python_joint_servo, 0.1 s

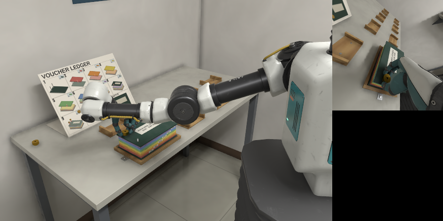R joints 64 2 28 -28 -113 127, 569 -347 91, 0 0 -100, -70 -71 0, 20, tips 15 28 124, 25 63 125, 5 64 125, -10 43 56, -22 42 51. Torso joints 333. Base. Camera 295 556 651, 11 -89 -45, -99 -11 -2
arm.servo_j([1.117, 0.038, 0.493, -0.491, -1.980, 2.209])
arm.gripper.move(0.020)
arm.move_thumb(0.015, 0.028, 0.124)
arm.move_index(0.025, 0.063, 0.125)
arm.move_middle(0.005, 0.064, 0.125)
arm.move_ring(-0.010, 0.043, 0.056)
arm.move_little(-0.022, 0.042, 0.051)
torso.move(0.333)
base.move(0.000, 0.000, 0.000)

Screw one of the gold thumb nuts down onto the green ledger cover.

arm.servo_j([1.058, 0.034, 0.605, -0.532, -1.986, 2.101])
arm.gripper.move(0.006)
arm.move_thumb(0.015, 0.031, 0.124)
arm.move_index(0.024, 0.062, 0.125)
arm.move_middle(0.005, 0.063, 0.124)
arm.move_ring(-0.011, 0.043, 0.055)
